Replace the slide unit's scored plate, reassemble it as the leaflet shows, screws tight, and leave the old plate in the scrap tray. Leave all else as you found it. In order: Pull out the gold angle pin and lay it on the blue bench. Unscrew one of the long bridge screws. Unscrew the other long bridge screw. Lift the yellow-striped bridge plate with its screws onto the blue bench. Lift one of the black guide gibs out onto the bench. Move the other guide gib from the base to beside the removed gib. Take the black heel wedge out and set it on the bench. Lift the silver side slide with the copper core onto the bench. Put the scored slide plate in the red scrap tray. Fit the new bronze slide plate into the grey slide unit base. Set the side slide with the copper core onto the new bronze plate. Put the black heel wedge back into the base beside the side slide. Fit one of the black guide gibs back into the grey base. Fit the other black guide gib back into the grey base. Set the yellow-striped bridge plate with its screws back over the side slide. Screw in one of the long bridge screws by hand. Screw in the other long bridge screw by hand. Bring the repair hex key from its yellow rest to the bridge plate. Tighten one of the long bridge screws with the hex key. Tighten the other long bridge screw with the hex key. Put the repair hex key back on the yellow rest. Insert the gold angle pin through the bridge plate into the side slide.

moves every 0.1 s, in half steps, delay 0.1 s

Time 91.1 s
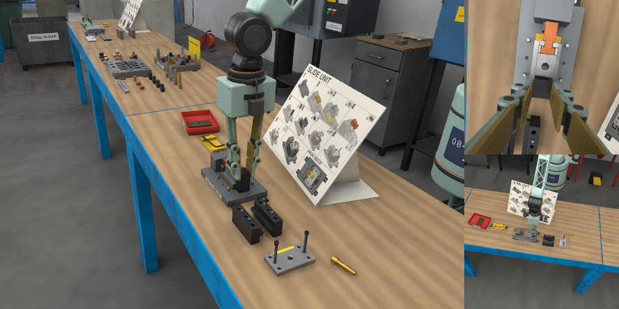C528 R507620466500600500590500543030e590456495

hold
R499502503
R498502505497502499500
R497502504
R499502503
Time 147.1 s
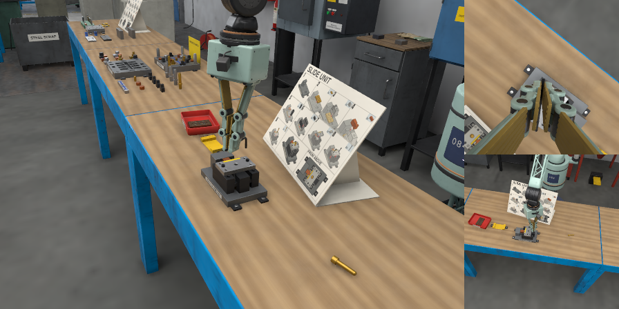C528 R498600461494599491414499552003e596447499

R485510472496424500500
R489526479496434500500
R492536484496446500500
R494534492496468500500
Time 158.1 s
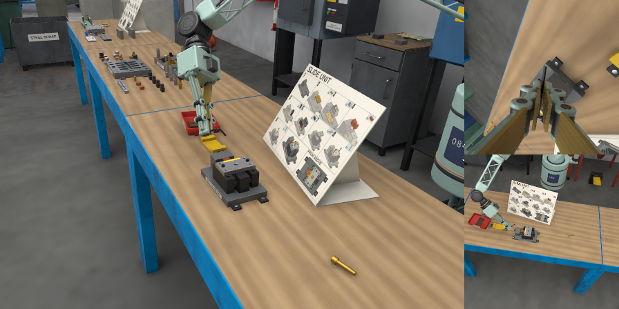C528 R480612512515575436562544565004e567486555

R494530587581516464500
R494534582588522469500
R495536580593524475500
R496548565585522482500
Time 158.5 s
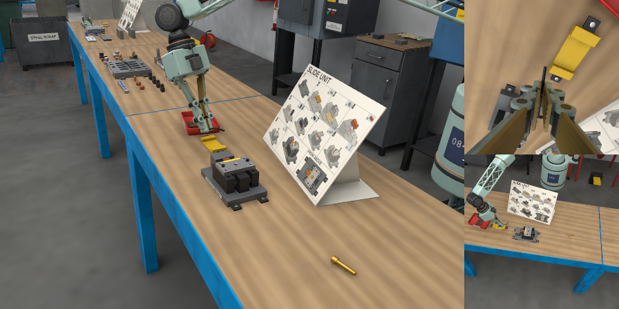C528 R479618530531592476575492565004e562496545

R496564543573518488500
R499568523551512493500
R499554507
R501534502509500500500
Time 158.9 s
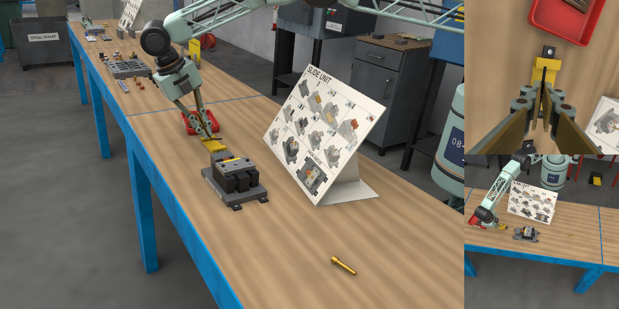C528 R478629540539591515581458541004e557515532

R500520500
R500512500
hold
hold
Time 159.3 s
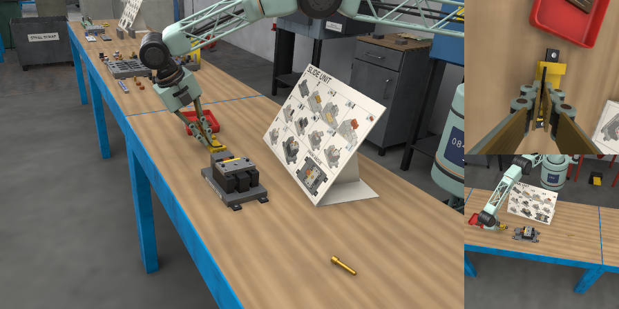C528 R478634540540590519581456539004e556520530

hold
R500500500500500500510
R500500500500500500507
hold
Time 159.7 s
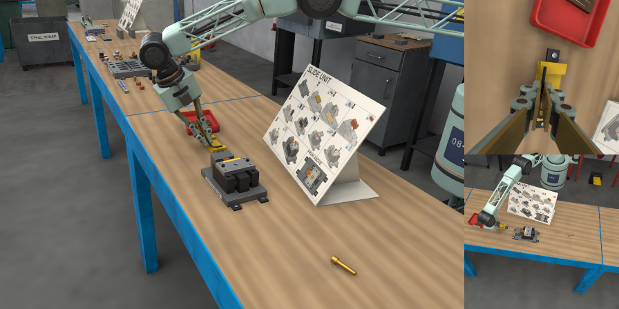C528 R478634540540590518581456539004e556520530

hold
R497496499
R490476494
R482450491500500500533
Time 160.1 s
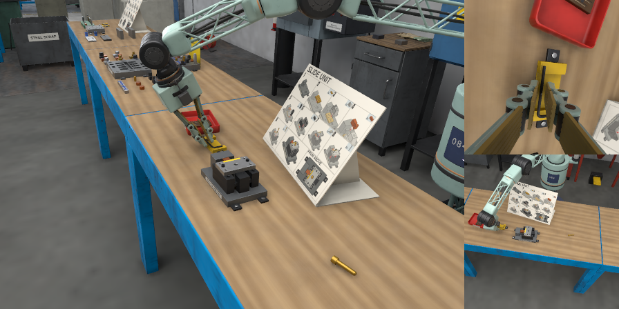C528 R478634540539590519581456539013e556520530

R482422491497500504500
R486408491492498506500
R499402480485498506500
R510418463480498501500
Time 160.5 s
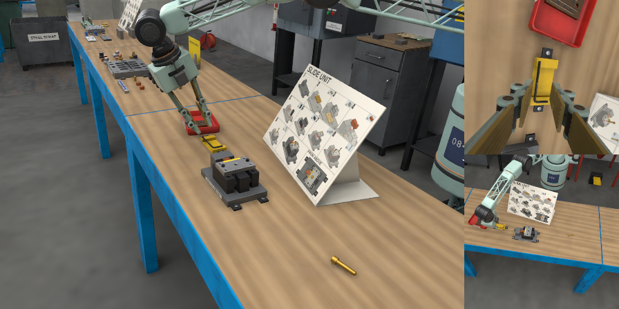C528 R474617538536592516582461541039e557513530

R531448434476496497500
R548476411472494494500
R561496397471494493500
R564500394470494491500
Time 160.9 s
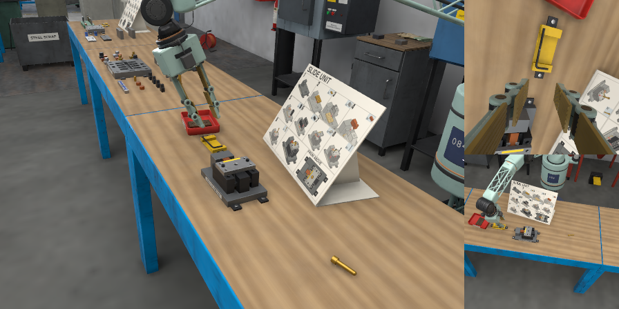C528 R482608523537593502580467550046e562496530

R564502391470494491500
R562502390470496491500
R563500392470496491500
R564502391469498489500
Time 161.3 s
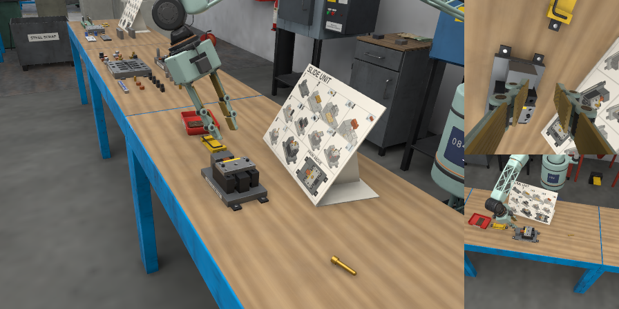C528 R495608501542590487576473560046e567486524

R564502391470498491500
R564504394470500491500
R566502390471500493500
R564502391473500492500
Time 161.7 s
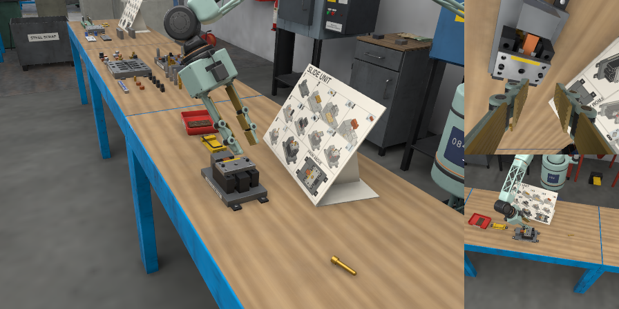C528 R509608479547583471573481566046e570480518

R564502391473500492500
R564506389474502493500
R566504390476502493500
R566502390477502494500
